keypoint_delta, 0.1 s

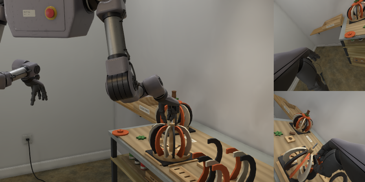R 139 468 1527, 4 100 8, 68 -9 72, 18, tips 15 31 124, 22 64 126, 5 63 125, -11 40 66, -27 38 60. L -526 438 1773, 0 100 0, -29 0 -96, 96, tips 15 12 123, 26 -105 124, 5 -106 125, -16 -106 122, -40 -102 103. Base. Camera 697, 0 21 98, 100 0 0

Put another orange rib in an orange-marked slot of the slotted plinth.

R525500450492499499517500480t500500500i500500500m500500500r500501499l500500500 L500500500500500500500500500 B500500500
